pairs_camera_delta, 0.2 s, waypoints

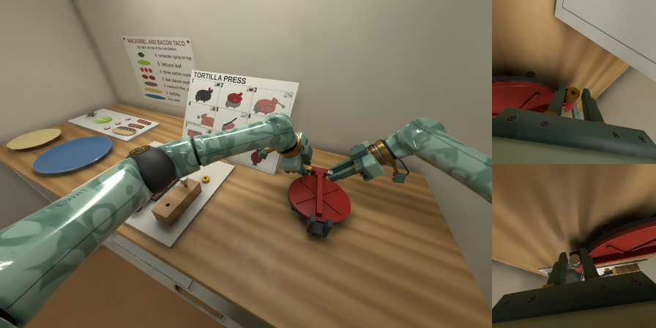R 276 32 537, -61 45 65, -32 61 -73, 26. L 195 11 554, 58 45 68, 29 -89 35, 30. Base. Head 11 40. Camera 405, 0 -77 -64

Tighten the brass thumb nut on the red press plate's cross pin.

R: position x=+1 y=+0 z=+0 rotation rx=+18.0 ry=+3.8 rz=-4.6 | L: position x=+0 y=+0 z=+0 rotation rx=-10.5 ry=-2.6 rz=+3.1 | base forward=+0 left=+0 turn_left=+0.0 | head pan=-0.1 tilt=+0.0
